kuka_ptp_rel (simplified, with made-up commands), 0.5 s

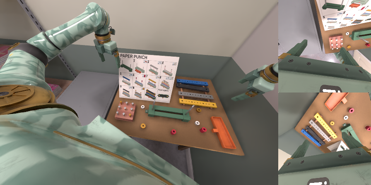R joints 78 32 -65 71 104 -106 -17, 605 -224 301, 24 11 -96, -97 10 -23, 110. L joints 66 73 -50 104 136 -134 77, 402 432 338, 0 0 -100, 0 -100 0, 110. Torso joints 485. Base. Camera 91 40 654, 53 33 -78, 53 -85 0

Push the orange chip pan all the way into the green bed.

R: PTP_REL {A1 0.78, A2 -0.49, A3 2.29, A4 -3.90, A5 10.71, A6 -18.32, A7 8.31}
L: PTP_REL {A1 0.05, A2 0.00, A3 -0.01, A4 0.00, A5 0.05, A6 -0.05, A7 0.04}
